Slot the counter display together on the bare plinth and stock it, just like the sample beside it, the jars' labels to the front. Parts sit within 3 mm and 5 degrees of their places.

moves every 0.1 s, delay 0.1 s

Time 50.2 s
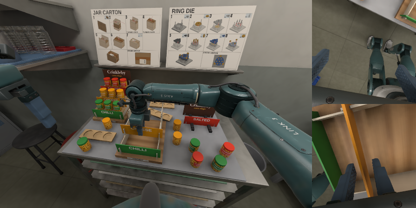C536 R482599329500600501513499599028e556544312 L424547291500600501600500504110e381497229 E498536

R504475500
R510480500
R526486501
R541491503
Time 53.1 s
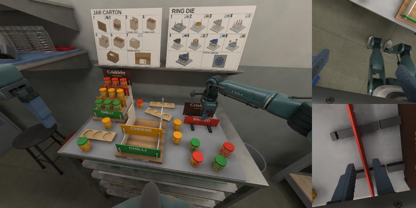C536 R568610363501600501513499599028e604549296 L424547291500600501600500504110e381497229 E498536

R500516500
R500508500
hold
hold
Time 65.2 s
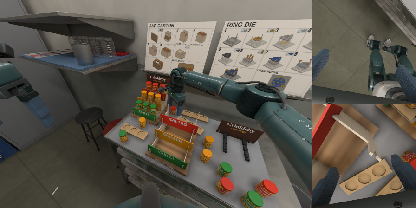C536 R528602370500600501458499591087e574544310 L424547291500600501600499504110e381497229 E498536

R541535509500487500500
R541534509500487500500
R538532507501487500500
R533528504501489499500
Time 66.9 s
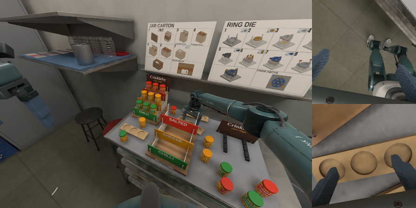C536 R557634375500600501432500573087e582560306 L424547291500600501600500504110e381497229 E498536

hold
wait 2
R500500500500500500482
hold
hold
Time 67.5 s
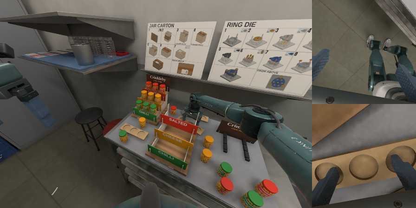C536 R557637375500600501432500573087e582562306 L424547291500600501600500504110e381497229 E498536

hold
hold
hold
R499491500500499500495
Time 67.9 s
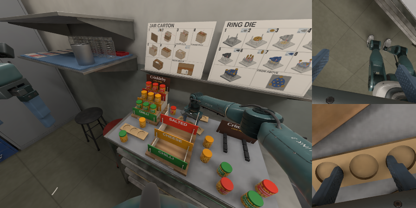C536 R557637375500600501432500573073e582562306 L424547291500600501600500504110e381497229 E498536

R498476500500498500500
R497461499500496500500
R494451498500493500500
R491446497500490500500
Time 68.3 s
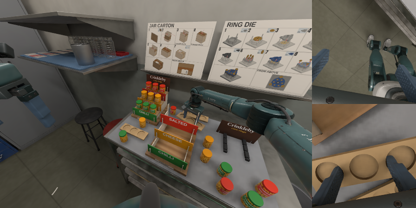C536 R556624375500600501428499569072e585557306 L424547291500600501600500504110e381497229 E498536

R489445497499488500500
R489445496499488499500
R487446494499488499500
R485451491499489499500
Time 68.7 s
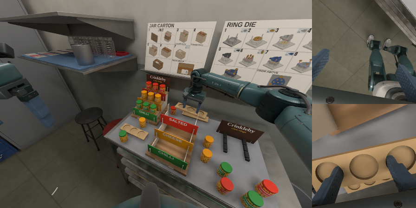C536 R551600373501600501417501556072e587545306 L424547291500600501600500504110e381497229 E498536

R482459487499491499500
R478470479499494500500
R472483470500497501500
R471495467
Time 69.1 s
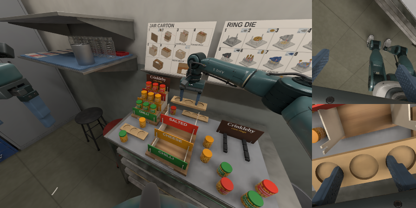C536 R543583365502600501411502546072e587537306 L424547291500600501600500504110e381497229 E498536

R473504470500500501500e507498496
R479510477
R488513486
R495511494
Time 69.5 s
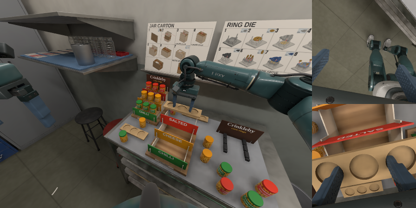C536 R532586353501600501411500545072e590536304 L424547291500600501600500504110e381497229 E498536

R498505499500500501500
R499501500
hold
hold
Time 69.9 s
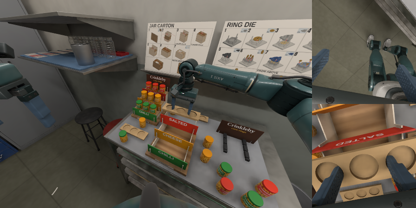C536 R531588352500600501411500545072e590538304 L424547291500600501600500504110e381497229 E498536

hold
R501503499
R501507499
R501513500
R501516502
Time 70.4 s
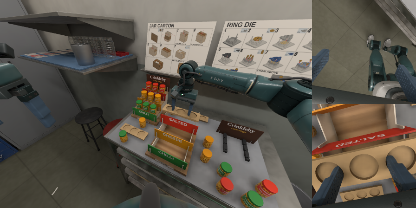C536 R531590352500600501411500545072e591538304 L424547291500600501600500504110e381497229 E498536

R501517502
R501516501
R500513499
R499510499
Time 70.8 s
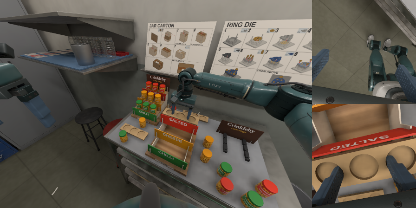C536 R532597352500600501411500545072e591542304 L424547291500600501600500504110e381497229 E498536

R500508500
R500506500
R500503500
R500501500
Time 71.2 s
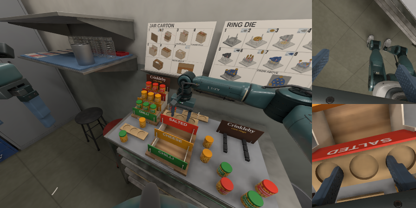C536 R532600352500600501411500545072e591543304 L424547291500600501600500504110e381497229 E498536

hold
hold
R500501500500500500512
hold
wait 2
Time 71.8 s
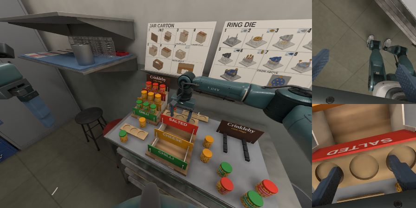C536 R532601352500600501411500545084e591544304 L424547291500600501600500504110e381497229 E498536

hold
hold
R500493500
R500482500
R500480500
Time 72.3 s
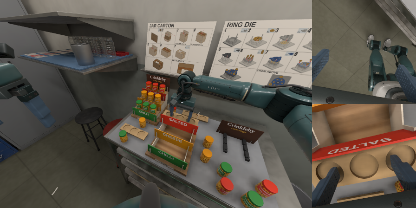C536 R532597352500600501411500545084e591542304 L424547291500600501600500504110e381497229 E498536

hold
R500498500
hold
hold
R512493500500507500460
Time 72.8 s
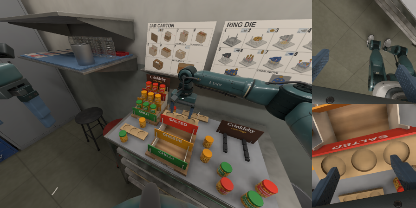C536 R532594352500600501411500545084e591541304 L424547291500600501600500504110e381497229 E498536

R526485501500515500460
R538480502500521500460
R546481501500525500460
R550490500500527500464
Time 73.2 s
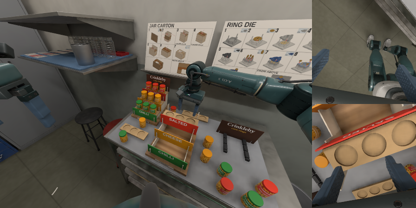C536 R542589353500600501422499562065e597539301 L424547291500600501600500504110e381497229 E498536

R551501500500526500500
R552509499500526500500
R552513498500526500500
R552515498500525500500
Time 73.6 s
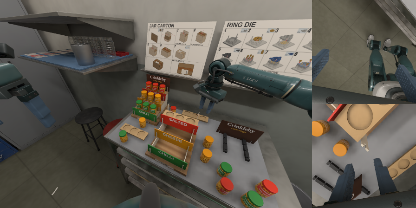C536 R565588353500600501453499588029e610539292 L424547291500600501600499504110e381497229 E498536

R551515498500525500500
R551515498500525499500e516503481
R552516499500525499500e513502484
R552516498500525500500
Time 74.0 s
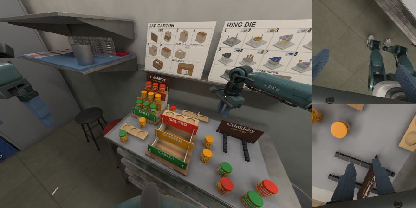C536 R587595352500600501490499600029e618542282 L424547291500600501600499504110e381497229 E498536

R551516498500524500500
R548515498500523500500
R543513498500521500500
R534510499500516499500
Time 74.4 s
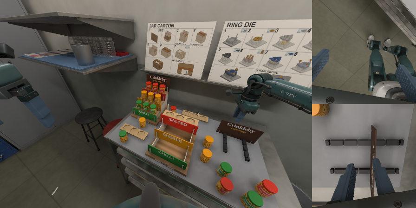C536 R610602352500600501528499596029e623544277 L424547291500600501600500504110e381497229 E498536

R524507499501511499500
R512503500501506500500
R503500500500502500500
R499500500
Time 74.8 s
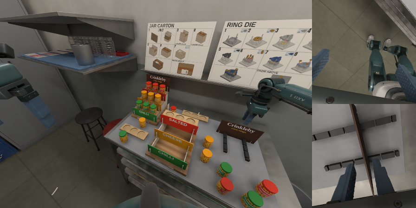C536 R621605351500600501545499589029e624545275 L424547291500600501600499504110e381497229 E498536

hold
R500500500
hold
R500502500
R499512500
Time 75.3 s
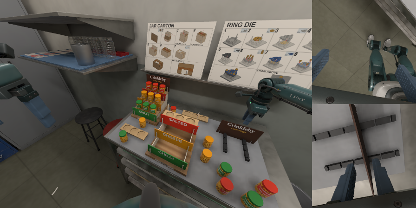C536 R621605351501600501545499589029e623545275 L424547291500600501600500504110e381497229 E498536

R499523500
R500528501
R500528501
R500523500
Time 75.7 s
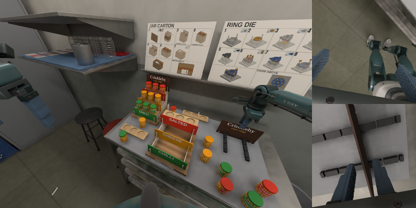C536 R621615351501600501545499589029e623548276 L424547291500600501600500504110e381497229 E498536

R500517500
R500509500
hold
hold
